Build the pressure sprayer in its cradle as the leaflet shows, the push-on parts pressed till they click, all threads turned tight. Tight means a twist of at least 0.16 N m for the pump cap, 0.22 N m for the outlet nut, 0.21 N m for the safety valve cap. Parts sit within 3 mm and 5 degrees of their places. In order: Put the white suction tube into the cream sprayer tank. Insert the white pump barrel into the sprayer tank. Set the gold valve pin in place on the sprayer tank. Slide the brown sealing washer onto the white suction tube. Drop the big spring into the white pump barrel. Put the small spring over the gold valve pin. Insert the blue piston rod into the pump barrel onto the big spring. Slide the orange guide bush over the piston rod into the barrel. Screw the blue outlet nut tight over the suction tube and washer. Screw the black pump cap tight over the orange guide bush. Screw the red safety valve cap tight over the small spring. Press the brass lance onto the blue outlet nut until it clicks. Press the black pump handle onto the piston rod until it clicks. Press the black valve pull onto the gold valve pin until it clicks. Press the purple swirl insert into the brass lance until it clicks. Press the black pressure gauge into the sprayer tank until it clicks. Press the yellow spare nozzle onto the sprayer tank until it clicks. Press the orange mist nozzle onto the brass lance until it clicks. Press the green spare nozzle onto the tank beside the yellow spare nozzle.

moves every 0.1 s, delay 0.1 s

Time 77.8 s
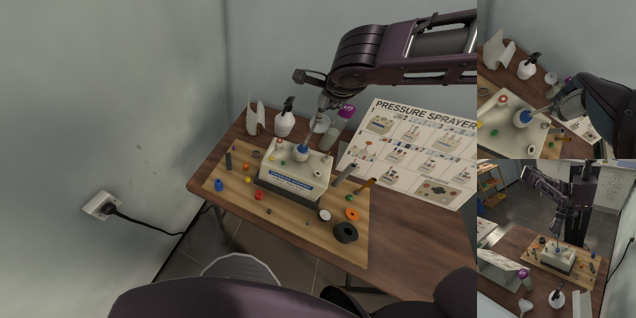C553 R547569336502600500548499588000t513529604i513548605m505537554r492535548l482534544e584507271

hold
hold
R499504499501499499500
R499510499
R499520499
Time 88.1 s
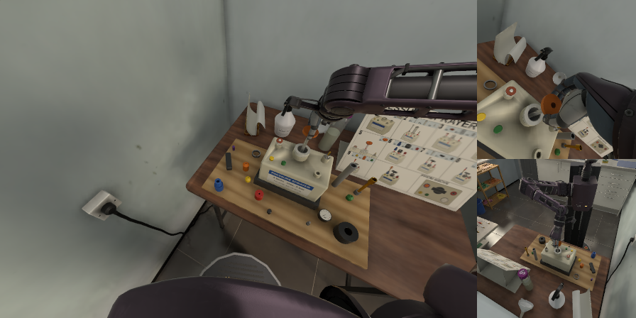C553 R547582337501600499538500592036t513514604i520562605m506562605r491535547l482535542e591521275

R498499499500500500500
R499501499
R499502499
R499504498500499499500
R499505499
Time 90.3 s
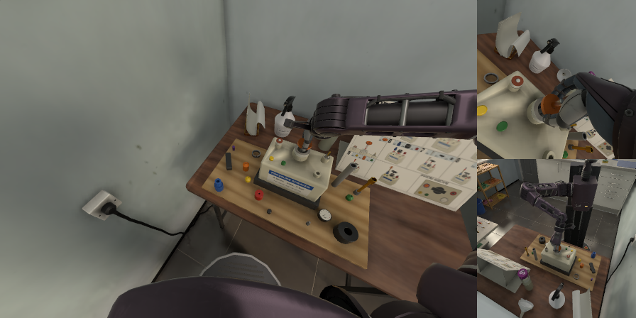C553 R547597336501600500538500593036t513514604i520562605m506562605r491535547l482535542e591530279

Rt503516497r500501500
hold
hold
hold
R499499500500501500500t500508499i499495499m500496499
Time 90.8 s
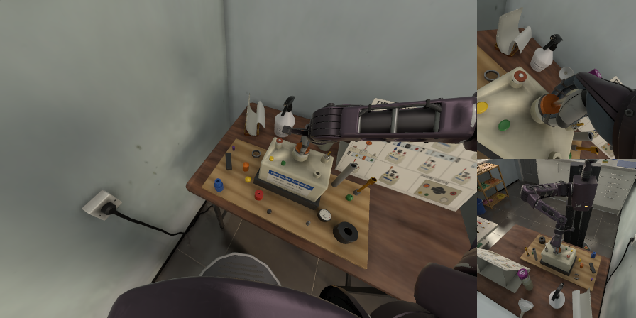C553 R547600336501600500538500593036t515513604i520562605m506562605r491536547l482535542e590530280

Rt499500500i500500501m500501500
Rt500498500i500502500m500502500
Rt500496500i500504500m500504500
Rt500492500i500510499m500510500r500500501l500500501
R499496499t499494500r500497503l500499503
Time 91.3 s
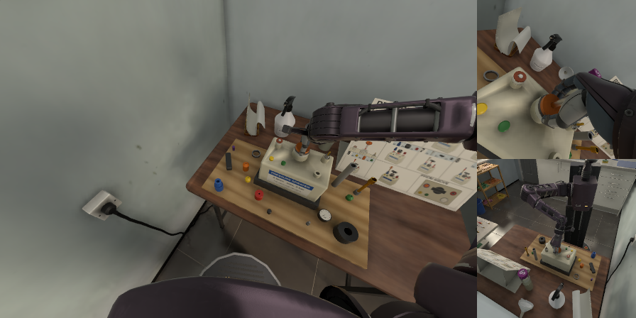C553 R547600336501600500538500592043t514510605i520566606m506565605r491536547l482535542e590530280

R499480499t499497500i500505500r500498505l501498505
R497464499500499500500t499500500r500499503l500499503
R489458497500497500500r500500502
R478465495500495500500r500500502l500500501
R464489493500493500500l500500502e483487512
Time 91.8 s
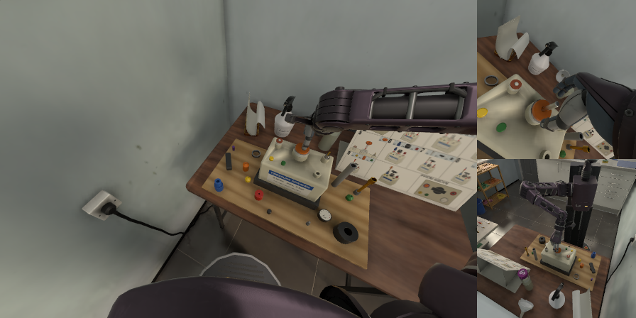C553 R545588336501600500536500593054t513506605i520572606m506573605r492534552l481534546e590523277

R453512491500491500500r500500502e477497523
R447527490500489500500r500500502e470506531
R446530490500489500500l501500501e468510532
R447530490500489501500r500500502l501499502e460504531
R447530489500489501500l500500501e457504529
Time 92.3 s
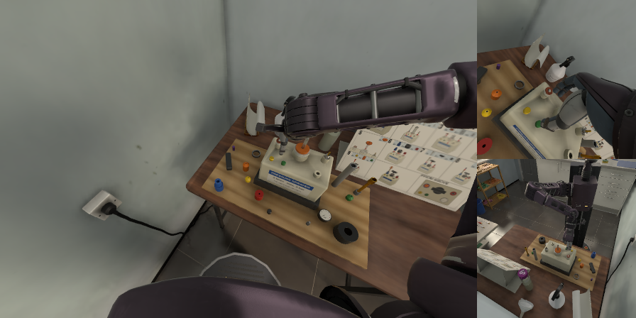C553 R523595332501600500521499598054t513506605i520572606m506573605r492533555l482534549e575524291

R448529489500489500500l500500501
R447530489500489500500
R447529490500489501500
R447530490500489501500e457524520
R448530490500489501500e454525516
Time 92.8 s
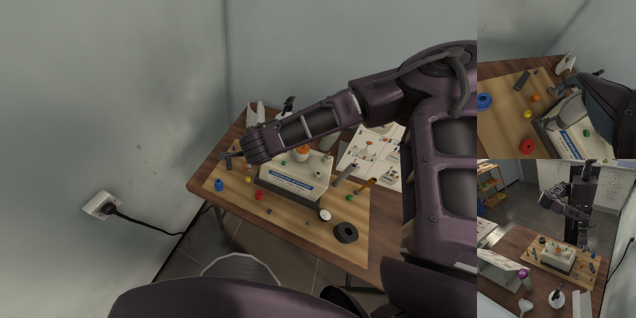C553 R498609327501600500503500600054t513506605i520572606m506573605r492533556l482533550e554533303

R449529490500490500500e455525513
R453526490500491501500e461525509
R461522492500492501500e471525506
R477513495e486519503
R490505497
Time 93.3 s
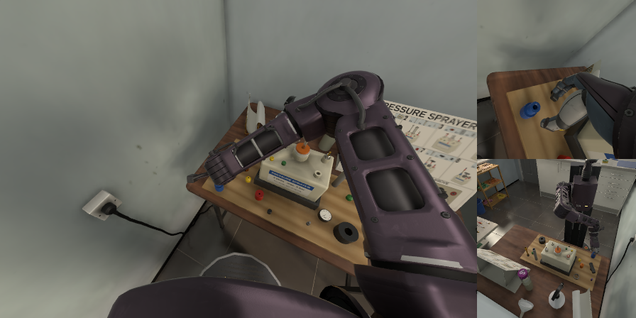C553 R476622323500600500488500599054t513506605i520572606m506573605r492533556l482533550e538545307

hold
R500500499
hold
hold
R500511500500499499500
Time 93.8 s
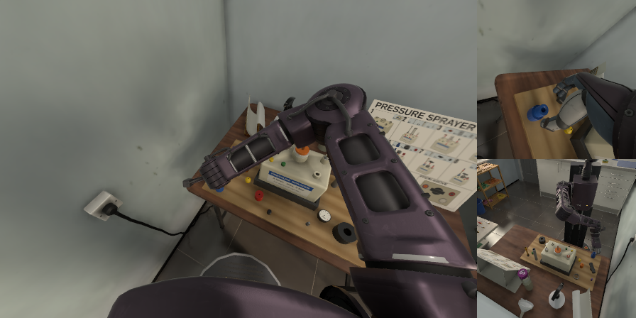C553 R475624323500600500487500599054t513506605i520572606m506573605r492533556l482533550e537546307

R501523500t500505500i500498500m499497500r500500499
R501531499t500503500i500497500r500501500e501528500
R500531499t500505500r500500499e502535498
R500529499t499500500i500501500m500499500r500500501
R500525499i500499500r500500501
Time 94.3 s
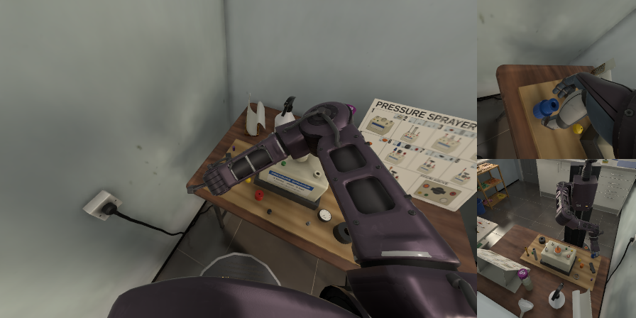C553 R475636323501600499486501599048t513510605i520570606m505570605r492534555l482533550e537559307

R500517499501499500500t500499500r500500501
Ri500499500r500500499
Rr500500499
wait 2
R499499500500501500500t500504500i500495500m500495500
hold
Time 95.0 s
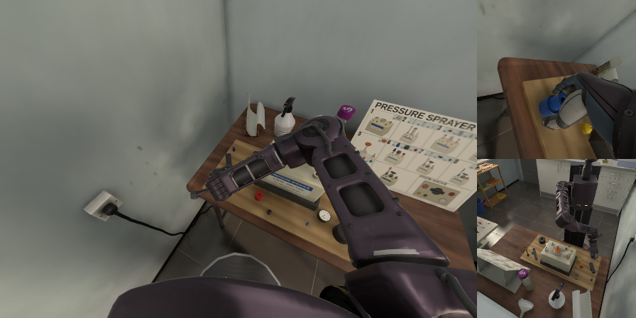C553 R475641323500600500486500599048t513509605i520569606m505570605r492534555l482533550e537562306

R498499499500501501500t500505500i500495500m500495500
Rt500504500i500494500m500495500
Rt500504500i500494500m500495500
Rt500504500i500494500m500495500
Rt500504500i500494500m500495500
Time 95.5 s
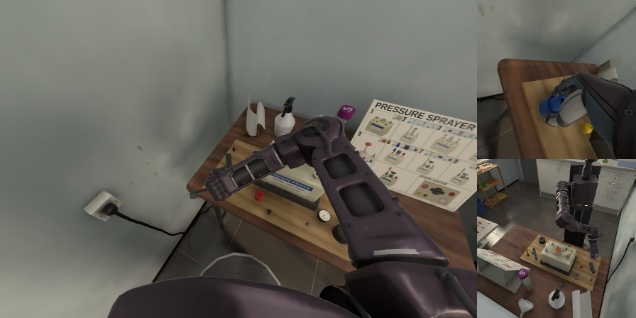C553 R475641323500600500487500599034t513515605i520561606m505562605r492534555l482533550e537562306

Rt500502500i500496500m500495500
Rt500500499i500499500m500495500
R500498500t500506499i499496499m500499499
R500490500t501514497i499493498m500497498r500500498l500500498
R500478499t501521495i499490497m500494497
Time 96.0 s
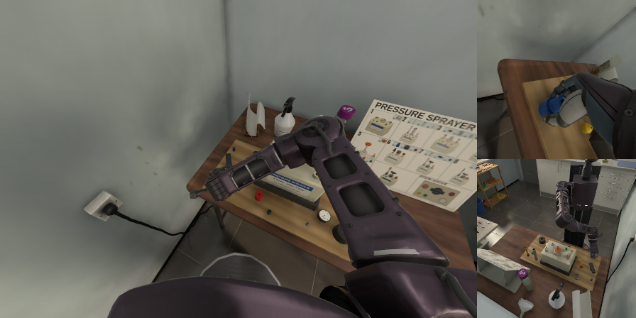C553 R475640323500600500487500599029t513516604i520557606m505558605r492534555l482533550e537562306

R500463499m500493497r500500497l501500498e504471503
R500451500500499499500i498490497m500492497l501501498e507461503
R503444502500494499500r500500498e514455500
R509443503500489500500t502519496r500500498l500500498e525454496
R521447508500485500500r500500498l500500498
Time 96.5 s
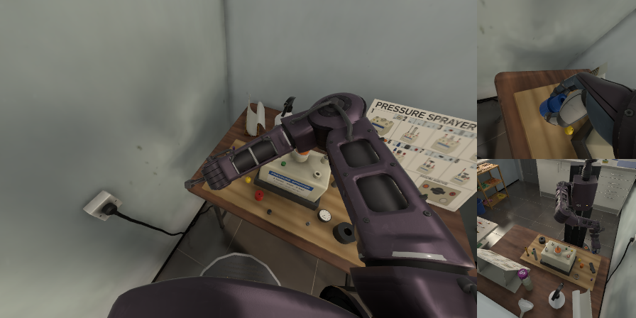C553 R476622323500600500484500599027t512518604i520557605m505557605r492534552l482534547e541548307

R532454513499484500500
R541464518499483500500t502519495r500500498l500500498
R546471520500483500500e556474475
R550479521500483500500e552479472
R552482522500483500500r500501499l500501499e546481470
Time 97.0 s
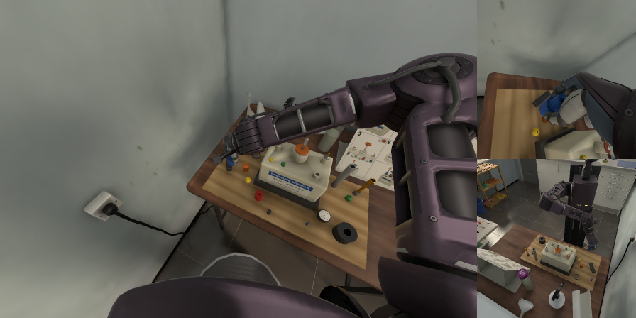C553 R491602330500600500459500591027t513518604i520557605m505557605r492534549l482534544e563531300

R553485522500483500500
R552485523500483499500e535493473
R552486523500483499500e534506476
R549489522500483500500r500501499l500500499
R542497518500485500500
